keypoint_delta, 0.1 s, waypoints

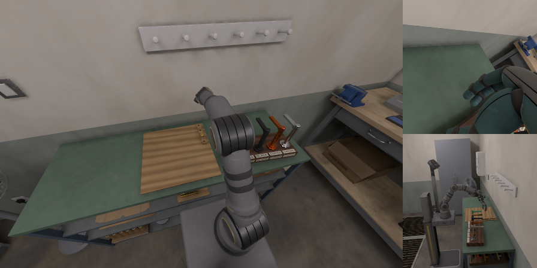R 93 500 581, 1 100 0, 80 -1 60, 42, tips 13 12 105, 18 67 106, 4 67 105. Base. Camera 688, 0 73 68, 100 0 0

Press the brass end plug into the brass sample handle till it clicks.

R429580518503499495494500506t500500500i500500500m500501501 B500500500
